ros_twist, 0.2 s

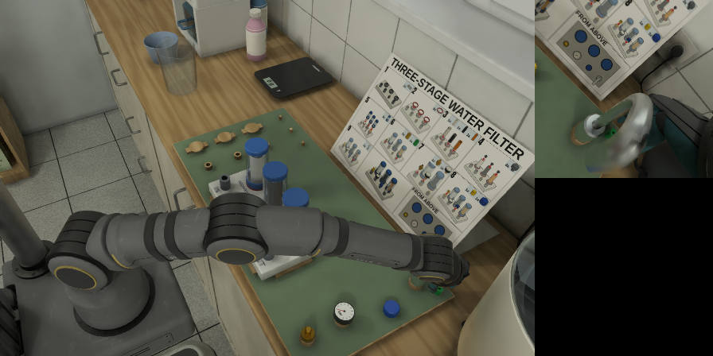R 641 -256 48, 0 0 -100, 100 0 0, 26, tips 12 20 105, 18 59 105, 3 58 105. Base. Camera 133 -490 822, 32 61 -72, 89 -46 -1

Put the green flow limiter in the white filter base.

twist: {linear: {x: -0.003, y: 0.004, z: -0.040}, angular: {x: 0.00, y: 0.00, z: 0.00}}
gripper: {position: 0.026}
thumb: {thumb_x: 0.000, thumb_y: 0.000, thumb_z: 0.000}
index: {index_x: 0.000, index_y: 0.000, index_z: 0.000}
middle: {middle_x: 0.000, middle_y: 0.000, middle_z: 0.000}
cmd_vel: {linear: {x: 0.000, y: 0.000}, angular: {z: 0.00}}
